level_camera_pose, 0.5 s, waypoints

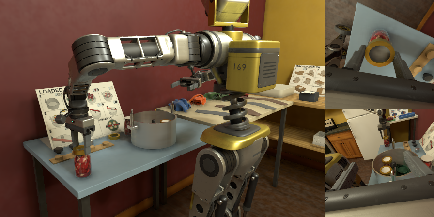R 99 209 1302, -59 12 -80, -81 0 59, 100. L -293 361 842, 0 100 0, -79 0 61, 58. Base. Camera 469, 0 24 97, 100 0 0
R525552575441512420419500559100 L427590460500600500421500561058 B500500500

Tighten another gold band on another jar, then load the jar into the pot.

L427592460500600500421500561048
